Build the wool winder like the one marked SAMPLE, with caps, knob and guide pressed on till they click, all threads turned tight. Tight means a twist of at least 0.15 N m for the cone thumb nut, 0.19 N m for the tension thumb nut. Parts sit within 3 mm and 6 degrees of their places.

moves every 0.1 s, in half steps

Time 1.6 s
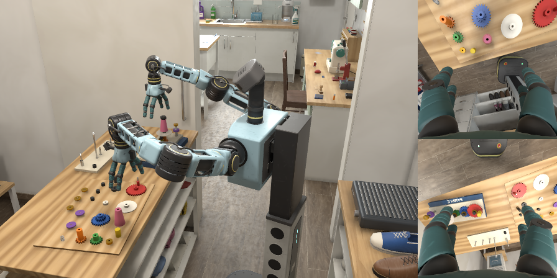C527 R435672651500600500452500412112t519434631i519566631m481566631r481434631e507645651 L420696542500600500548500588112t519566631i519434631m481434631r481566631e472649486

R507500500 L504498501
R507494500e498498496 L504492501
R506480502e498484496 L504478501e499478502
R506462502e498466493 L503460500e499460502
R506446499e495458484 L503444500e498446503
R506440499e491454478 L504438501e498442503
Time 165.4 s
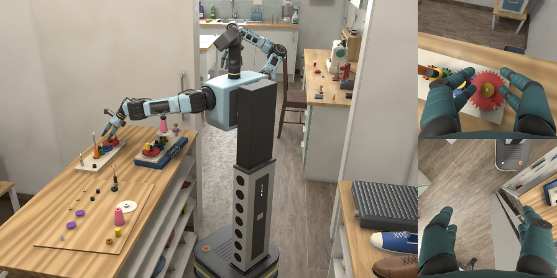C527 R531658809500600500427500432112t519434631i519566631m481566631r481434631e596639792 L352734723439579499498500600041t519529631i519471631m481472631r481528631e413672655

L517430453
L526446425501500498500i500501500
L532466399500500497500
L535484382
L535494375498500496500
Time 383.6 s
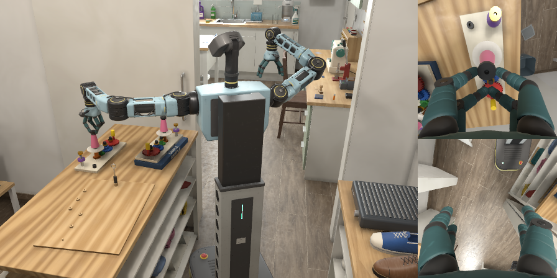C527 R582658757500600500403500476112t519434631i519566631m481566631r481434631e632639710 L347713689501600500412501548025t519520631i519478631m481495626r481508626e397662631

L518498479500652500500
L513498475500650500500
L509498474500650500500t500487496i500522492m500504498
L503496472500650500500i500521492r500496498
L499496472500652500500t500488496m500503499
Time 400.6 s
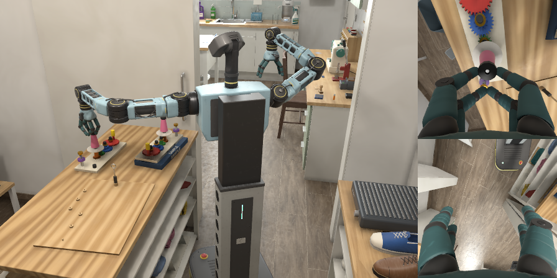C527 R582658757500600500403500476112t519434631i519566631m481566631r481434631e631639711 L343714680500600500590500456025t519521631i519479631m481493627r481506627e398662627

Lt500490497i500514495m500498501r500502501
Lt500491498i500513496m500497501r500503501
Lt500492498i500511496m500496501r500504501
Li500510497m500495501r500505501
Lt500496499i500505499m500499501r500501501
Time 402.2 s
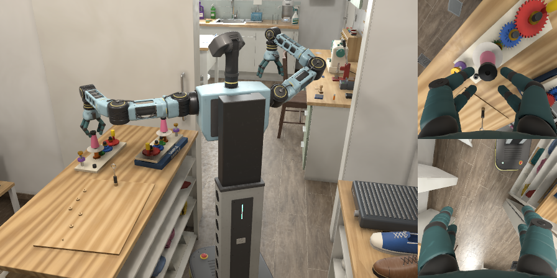C527 R582658757500600500403500476112t519434631i519566631m481566631r481434631e631639711 L348714682500600500574500567042t519529631i519471631m481472631r481528631e398663624

L517498517500350500500
L513498519500350500500e497502515
L506498522500350500500e496502519
L501498523500348500500e495500521
L496498522500348500500e492496524
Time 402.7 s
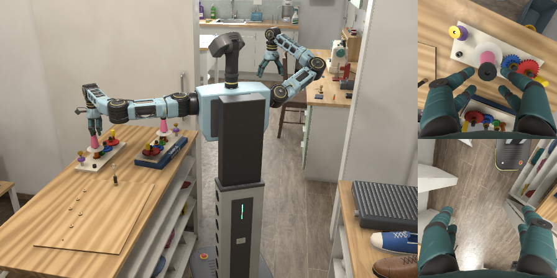C527 R582658757500600500403500476112t519434631i519566631m481566631r481434631e631639711 L349714686500600500475500597042t519529631i519471631m481472631r481528631e398663626

L493498520500350500500e494496525
L488498516500350500500e494496525
L483498513500350500500e494496525
L481498509500350500500e495496524
L479500505499350502500e496498522
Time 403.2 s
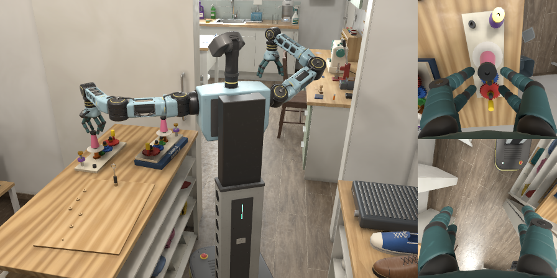C527 R582658757500600500403500476112t519434631i519566631m481566631r481434631e631639710 L346714689501600500403501523042t519529631i519471631m481472631r481528631e396662631

L478498499499350502500
L479498495499350502500
L481498489502350501500
L483498485502350501500
L487498481500350500500
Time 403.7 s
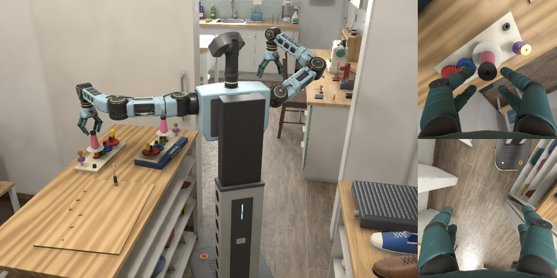C527 R582658757500600500403500476112t519434631i519566631m481566631r481434631e631639710 L342714688500600500434500424042t519529631i519471631m481472631r481528631e396662634

L489498477500350500500
L495498476500350500500
L501498476500350500500
L504498478500376500500
L503498485500422500500
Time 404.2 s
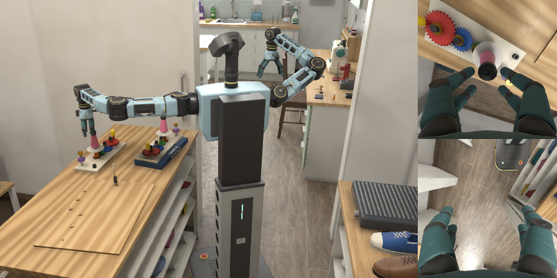C527 R582658757500600500403500476112t519434631i519566631m481566631r481434631e631639711 L341714684500600500529500404042t519529631i519471631m481472631r481528631e396662631

hold
hold
hold
hold
L502498497t500495500i500506500m500505500r500494500
L501498496t500490500i500510500r500490500
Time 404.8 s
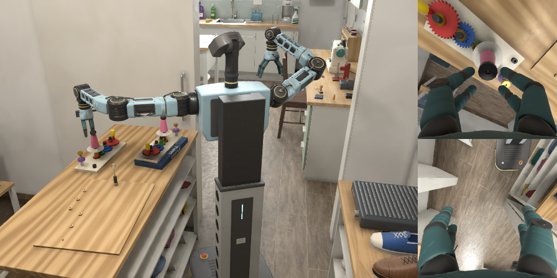C527 R582658757500600500403500476112t519434631i519566631m481566631r481434631e631639711 L341714683500600500538500407040t519528631i519472631m481472631r481528631e397662631

L501498496500498500500i500507500m500505500r500495500
Lt500496500i500505500m500505500r500495500
Lt500502500i500499500m500505500r500497500
L503500500500508500500t500496499i500508498m500507498r500493498
L501500506500550500500t500489497i500516495m500513495r500486495
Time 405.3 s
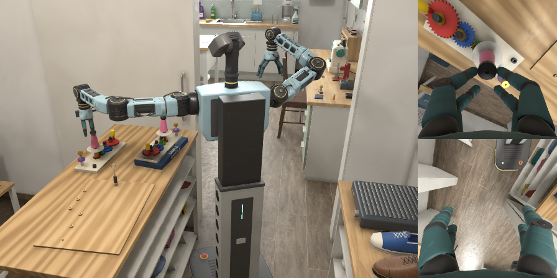C527 R582658757500600500403500476112t519434631i519566631m481566631r481434631e631639711 L341714683500600500538500407029t519523631i519477631m481480631r481519631e397662631

L501498513500596500500t500485495i500523491m500519492r500481492
L503498520500630500500m500515493
L508498523499644502500t500486495i500524491m500510496r500489496
L513498519499650502500r500494498
L517496517500650500500
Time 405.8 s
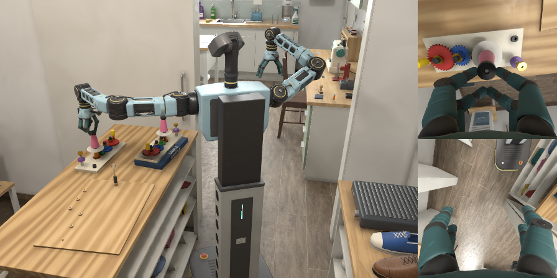C527 R582658757500600500403500476112t519434631i519566631m481566631r481434631e631639710 L340714687500600500456500410025t519520630i519478631m481493626r481505626e396662634

L522496514500652500500
L526498509500652500500
L528498503500652500500
L528498499500650500500
L526496492500650500500
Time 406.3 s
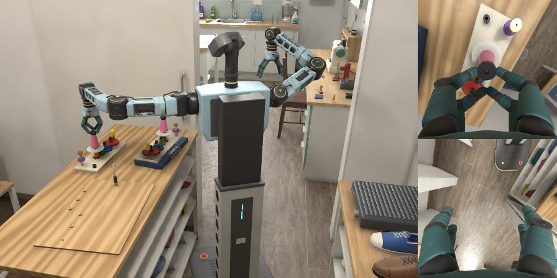C527 R582658757500600500403500476112t519434631i519566631m481566631r481434631e632639710 L345714690500600500400500497025t519520630i519478631m481493626r481505626e396661632

L525496486500650500500
Re500500500 L523498479500652500500e505504476
L519498477500652500500
L515498473500652500500
L509498472500650500500
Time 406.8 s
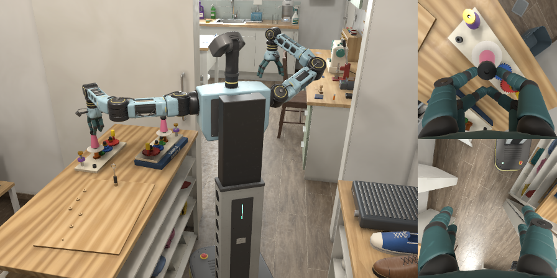C527 R582658757500600500403500476112t519434631i519566631m481566631r481434631e632639710 L349714688500600500451500587025t519520630i519478631m481493626r481505626e398661627

L503498470500650500500
L497498470500650500500
L491498471499650502500
L486498475499650502500
L481498479500650500500e500504497
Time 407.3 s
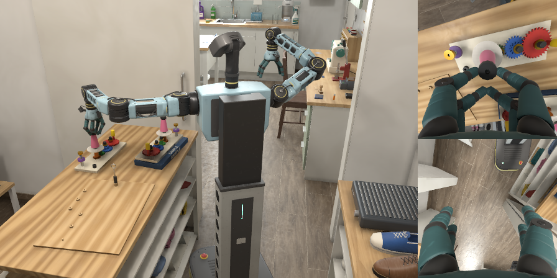C527 R582658757500600500403500476112t519434631i519566631m481566631r481434631e631639710 L349714682500600500554500584025t519521631i519479631m481493626r481505626e399661624

L479498482500652500500e498504503
L477496488500652500500e497506508
L476496492502652501500
L476496499502650501500
L478496503502642501500
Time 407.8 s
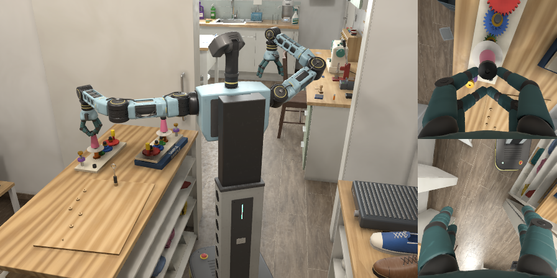C527 R582658757500600500403500476112t519434631i519566631m481566631r481434631e631639711 L345714680501600500600499502025t519521631i519479631m481493626r481505626e398661625

L485496504500602500500
L493496502500556500500
hold
hold
Lt500489497i500515495m500500501r500500501
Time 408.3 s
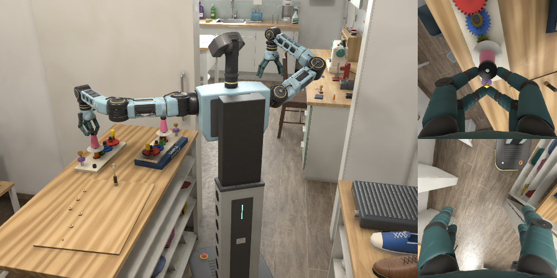C527 R582658757500600500403500476112t519434631i519566631m481566631r481434631e631639710 L342714680501600500585499448025t519521631i519479631m481493626r481505626e397661627

Lt500493498i500510497m500495502r500505502
L503498500t500496499i500505499m500498501r500502501
Lt500499500i500501500m500501499r500499499
Lt500502500i500498500m500500499r500500499
Lt500504499i500496499m500498499r500502499
L507500498500476500500t500508500i500493500m500488502r500514502
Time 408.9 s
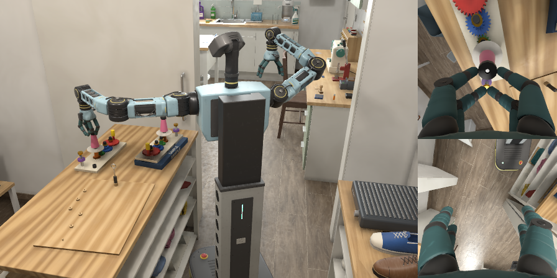C527 R582658757500600500403500476112t519434631i519566631m481566631r481434631e631639710 L342714681500600500586500448031t519524631i519477631m481491627r481508627e397661627

L514500495500432500500t500508500i500493499m500485503r500517503
L519498494500392500500t500503501i500496500m500485504r500516504
L524496495500368500500i500499500m500489503r500511503
L526496499500360500500r500507502e505502484
Re500494497 L525498503499358502500m500496501e504506488
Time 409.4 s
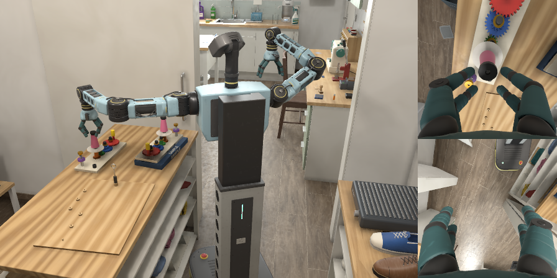C527 R582658757500600500403500476112t519434631i519566631m481566631r481434631e631639710 L346714680500600500599500516041t519529631i519471631m481474631r481526631e398661625

L521498508499356502500
L521498513500356500500
L517500515500356500500r500501500
L514500518500358500500
L507498520500358500500
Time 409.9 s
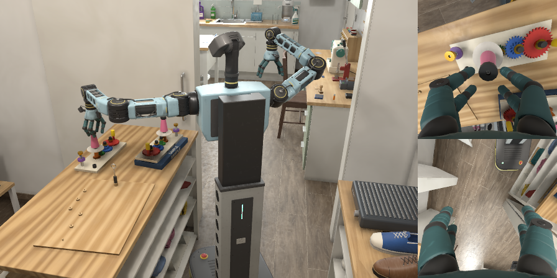C527 R582658757500600500403500476112t519434631i519566631m481566631r481434631e631638710 L349714683500600500546500589041t519529631i519471631m481472631r481528631e398661624

L503498522502358501500
L499498522502356501500
L496498519500356500500
L491498516500356500500
L487498515500358500500
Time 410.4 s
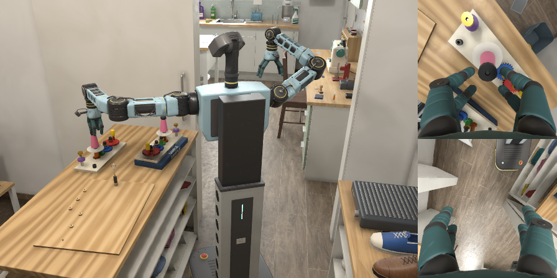C527 R582658757500600500403500476112t519434631i519566631m481566631r481434631e631638710 L349714688500600500439500579041t519529631i519471631m481472631r481528631e397661628

L483498513500358500500
L481498509500358500500
L485498504500382500500
L492498501499426502500
L498498499499466502500
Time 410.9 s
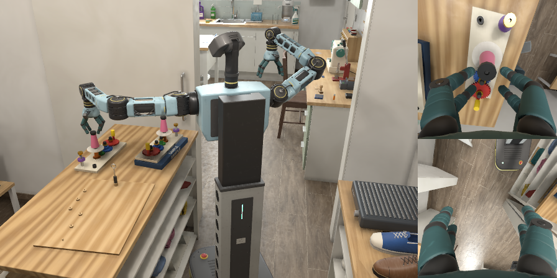C527 R582658757500600500403500476112t519434631i519566631m481566631r481434631e631638710 L345714690501600500400501506041t519529631i519472631m481472631r481528631e396661633

hold
hold
hold
L500500497t499494500i500506500m500505500r500495500
Li500510500
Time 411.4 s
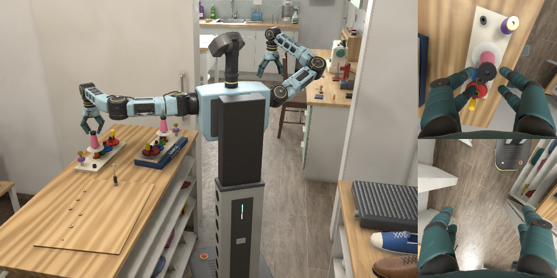C527 R582658757500600500403500476112t519434631i519566631m481566631r481434631e631638710 L345714690500600500400500497039t519528631i519472631m481473631r481528631e396661633

Lt500494500i500505500m500505500r500495500
L501498498500498500500t500494500m500505500r500495500
Li500499500m500505500r500495500
L501498498500506500500t500497499i500506499m500504499r500496499
L507498498502544501500t500492497i500515496m500511496r500489496
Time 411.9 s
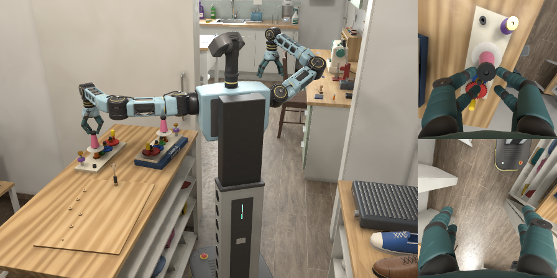C527 R582658757500600500403500476112t519434631i519566631m481566631r481434631e631638710 L345714689500600499400500499029t519521631i519476631m481480631r481520631e396661633

L515498496502586501500t500488495i500523492m500517493r500483493
L520498493500616500500t500487495i500524491m500517493r500483493
L521498488500628500500t500486495i500526490m500513495r500487495
L519498484500632500500
L516498482500634500500
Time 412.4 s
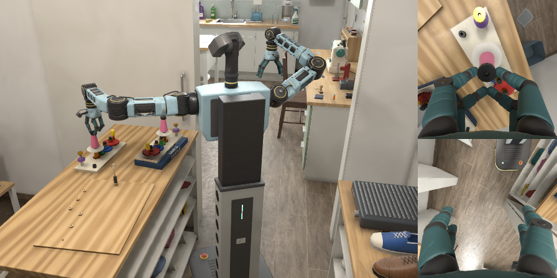C527 R582658757500600500403500476112t519434631i519566631m481566631r481434631e631638710 L348714688500600500432500573025t519520631i519478631m481494626r481506626e397660629

L513496479500634500500i500524491
L509498477500634500500
L505498476500634500500
L502496474500634500500e502502484
L498496476500634500500
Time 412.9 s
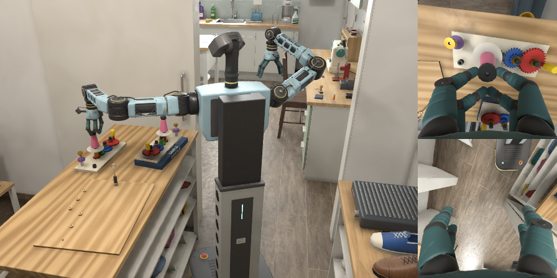C527 R582658757500600500403500476112t519434631i519566631m481566631r481434631e631638710 L349714684500600500522500598025t519521631i519479631m481494626r481506626e398659625

L494498478500626500500
L495498484500590500500
hold
L500496493500518500500
hold
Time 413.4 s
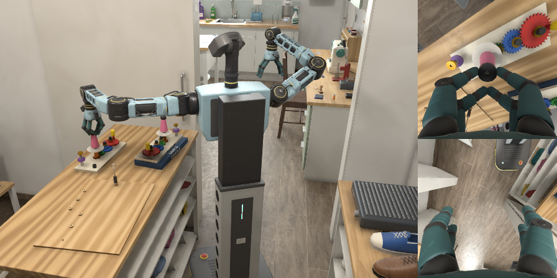C527 R582658757500600500403500476112t519434631i519566631m481566631r481434631e631638710 L348714682500600500566500575025t519521631i519479631m481494626r481506626e399659624

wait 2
Lt500477491i500532485m500515492r500485492
L501498496t500473487i500538479m500521487r500479487
Lt499472487i500538478
L502498494499502502500m500520487
L500498493499520502500
L497498490500542500500
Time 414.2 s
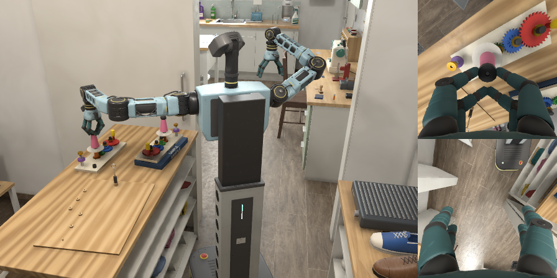C527 R582658757500600500403500476112t519434631i519566631m481566631r481434631e631638710 L348714682500600500567500574024t518520631i519480631m481495626r481505626e399659624

L494498488500558500500
L492496487500564500500
L491498488500566500500
L491498488500568500500
L490498490500568500500
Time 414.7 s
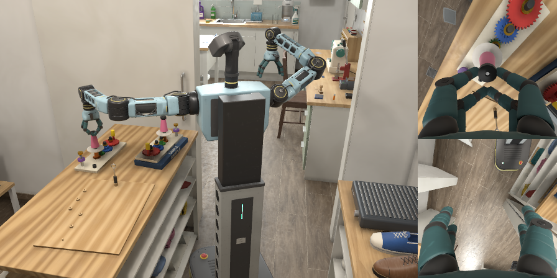C527 R582658757500600500403500476112t519434631i519566631m481566631r481434631e632638710 L347714681500600500594500535024t519520631i519480631m481495626r481505626e399659624

L490498490499564502500
L492498491499546502500
hold
L497498498
L498498496500502500500
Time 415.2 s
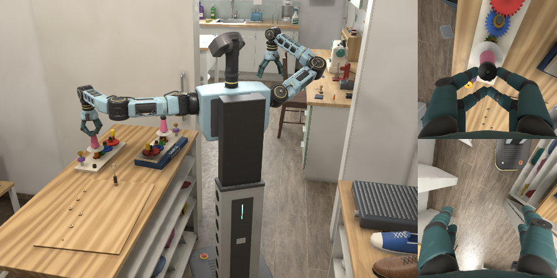C527 R582658757500600500403500476112t519434631i519566631m481566631r481434631e631638710 L345714680500600500600500506024t519520631i519480631m481495626r481505626e398659625

hold
hold
L495498496500516500500
L494498498500532500500
L494498498500530500500
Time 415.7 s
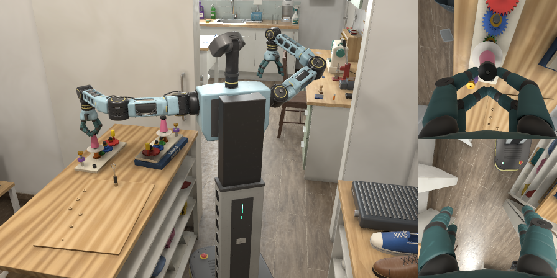C527 R582658757500600500403500476112t519434631i519566631m481566631r481434631e631638710 L345714680500600500600500495024t519520631i519480631m481495626r481505626e398659625

hold
hold
hold
hold
L500498497502502501500t500479492i500530486m500516491r500484491
Lt500493498i500511497m500506497r500494497
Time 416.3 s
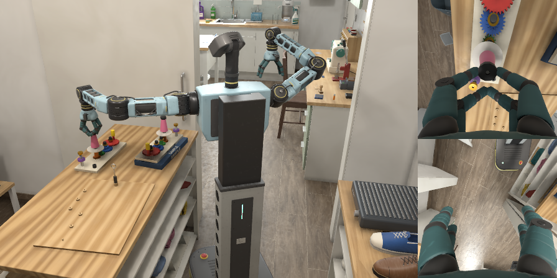C527 R582658757500600500403500476112t519434631i519566631m481566631r481434631e631638710 L345714680500600500600500490024t519520631i519480631m481495626r481505626e398659625

Lt500501500i500499500m500499500r500501500
L500496497500500500500t499503500i500497500m500497500r500503500
L500490497t499505500i500495500m500495500r500505500
L500484497500498500500t499509500i500490500m500484503r500516503
L502474497500488500500t500509500i500493500m500482504r500517504
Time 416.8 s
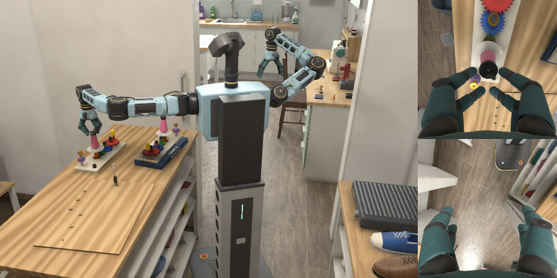C527 R582658757500600500403500476112t519434631i519566631m481566631r481434631e631638710 L344713680500600500600500490039t518528631i519473631m481486628r481515628e398659625

L504466495500476500500t500503500i500496500m500484504r500516504
L508464493500454500500m500490502r500510502e498506496
L509470492500432500500m500494501r500506501
L510480490500410500500
L508488489500398500500t500499500
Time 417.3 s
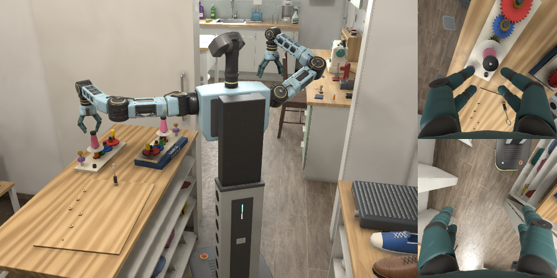C527 R582658757500600500403500476112t519434631i519566631m481566631r481434631e631638710 L345707679500600500594500533043t518530631i519471631m481472631r481528631e398660624

L509494492500390500500
L506496495500388500500
L505496496500386500500
L504498498500386500500
L501498498500386500500
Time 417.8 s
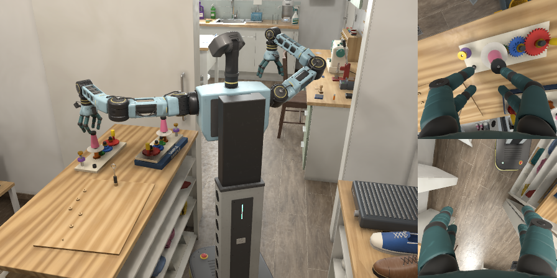C527 R582658757500600500403500476112t519434631i519566631m481566631r481434631e631638710 L346707678500600500541500591042t518529631i519471631m481472631r481528631e399659623

L497498500500386500500
L494498501500386500500
L492498501500386500500
L489498502500386500500e492510514
L484498501500386500500
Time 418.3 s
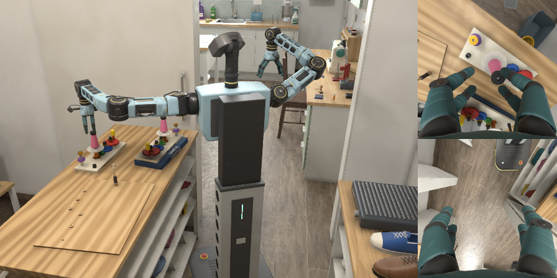C527 R582658757500600500403500476112t519434631i519566631m481566631r481434631e631638710 L344706678500600500461500592042t518529631i519471631m481472631r481528631e398659624

L483498500500386500500
L481500496500384500500
L479498495500384500500
L477498491500386500500
L476498489500386500500
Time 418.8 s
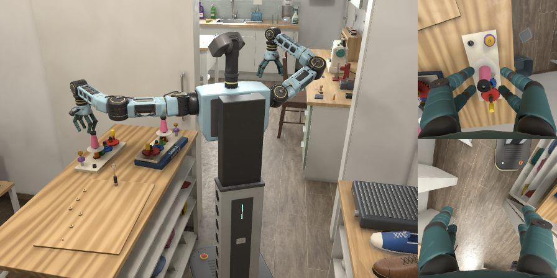C527 R582658757500600500403500476112t519434631i519566631m481566631r481434631e631638710 L339706678500600501405500533042t518529631i519471631m481472631r481528631e397660628

L475500487500386500500
L475504484499386502500
L474510481499386502500
L475520477499386502500
L477528473500386500500
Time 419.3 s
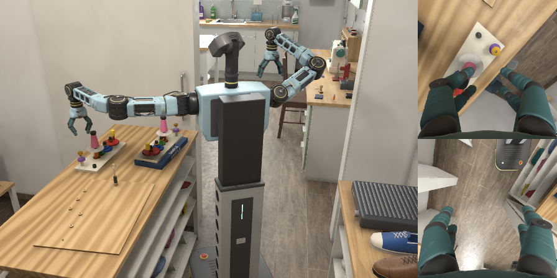C527 R582658757500600500403500476112t519434631i519566631m481566631r481434631e631638710 L333709674500600500412500452042t518529631i519471631m481472631r481528631e397660631

L479534472500386500500
L480538470500386500500
L482540467499386502500
L485542467499386502500
L489542464500386503500
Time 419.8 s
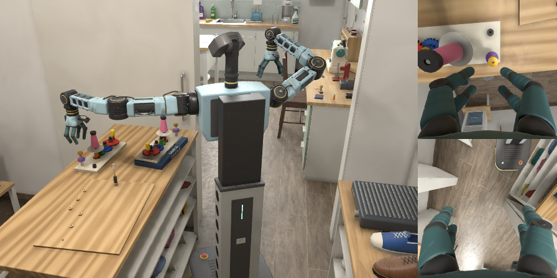C527 R582658757500600500403500476112t519434631i519566631m481566631r481434631e631638710 L329718668500600500476500403042t518529631i519471631m481472631r481528631e396661632

L492542464502388501500
L495540466502394501500
L497534470500404500500
L499526477500426500500
L500518483500448500500
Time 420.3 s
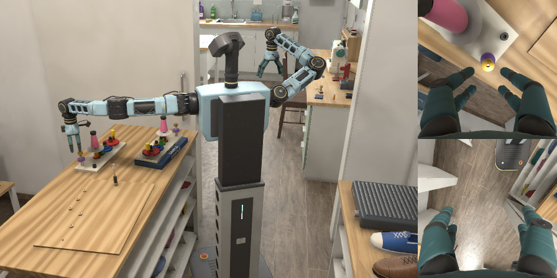C527 R582658757500600500403500476112t519434631i519566631m481566631r481434631e631638710 L328725663500600500539500408042t518529631i519471631m481472631r481528631e397661630

L503510490500470500500
hold
hold
hold
hold
L502502497500492500500t500497500i500505499m500504500r500496500
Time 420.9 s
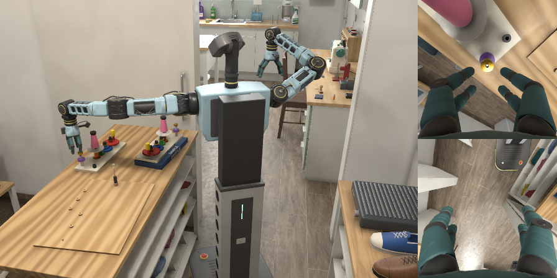C527 R582658757500600500403500476112t519434631i519566631m481566631r481434631e631638710 L328727661500600500551500414042t518529631i519471631m481472631r481528631e397661630

L502508497500486500500t500488497i500518495m500517496r500483496
L504518495500478500500t500495499i500508498m500507499r500493499
L505526496502474501500t500485496i500521493m500521493r500479493
L505528496502480501500t500504501i500493502m500493502r500507502
L505524496500488500500t500505502
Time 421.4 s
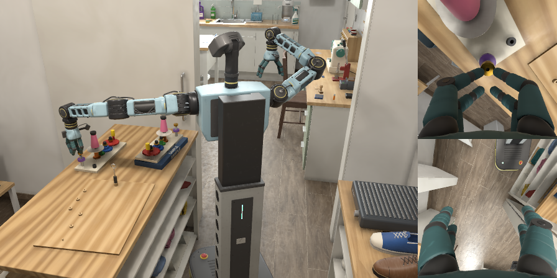C527 R582658757500600500403500476112t519434631i519566631m481566631r481434631e631638710 L328731661500600500563500423017t518519629i519486628m481485628r481515628e397661630

Li500487504
L501508498500498500500t500504501i500490503
Li500496501
Li500499500
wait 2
L504498498t500492500i500511500m500505500r500495500
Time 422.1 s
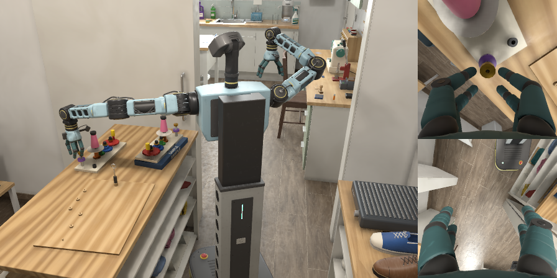C527 R582658757500600500403500476112t519434631i519566631m481566631r481434631e631638710 L328733661500600500564500423035t518525631i519474631m481475631r481525631e397662630

L506498499t500490500i500510500
Lt500495500i500505500
Lt500496500i500504500m500505500r500495500
Lt500501500i500500499m500505500r500495500
L503498500500498500500i500501500
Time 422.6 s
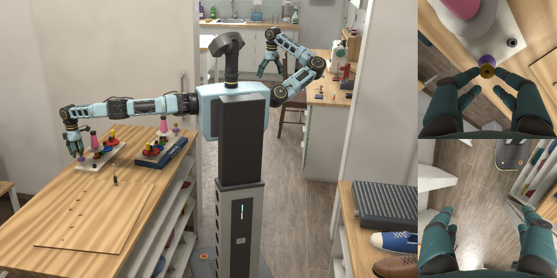C527 R582658757500600500403500476112t519434631i519566631m481566631r481434631e631638710 L328733661500600500564500423022t518519631i519480631m481482631r481518631e397661630

Lt500494498i500509497m500507498r500493498
L503498500500508500500t500488495i500518493m500514494r500486494
L499498504500550500500t500483494i500524490m500519491r500481491
L496496512500596500500t500485494
L496496519500628500500t500485494i500524489
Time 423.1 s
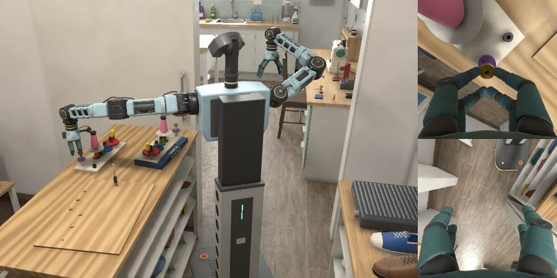C527 R582658757500600500403500476112t519434631i519566631m481566631r481434631e631638710 L328733662500600500537500407018t518517630i519482631m481494626r481506626e397662631

L499496522500642500500m500509496r500491496
L505496521500648500500
L509496522502650501500
L514496518502650501500
L518496516502650501500
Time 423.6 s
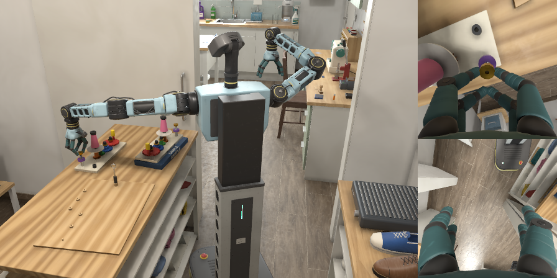C527 R582658757500600500403500476112t519434631i519566631m481566631r481434631e631638710 L328733667500600501436500423018t518517630i519482631m481494627r481506627e396663633

L522496511500650500500
L524496508500650500500
L526496502500650500500
L527496497500650500500
L526496492500650500500e505492474
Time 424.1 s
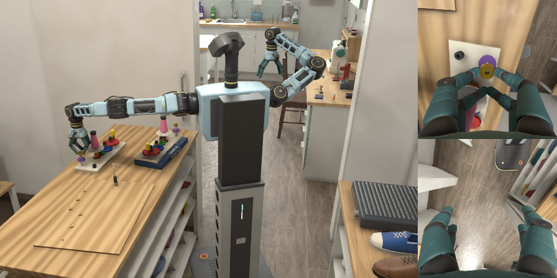C527 R582658757500600500403500476112t519434631i519566631m481566631r481434631e631638710 L333733669500600500402500520018t518517630i519482631m481494627r481506627e397661630

L525496486500650500500e506494472
L521496481500650500500
L518496479500648500500
L513496475500648500500
L507496473500650500500
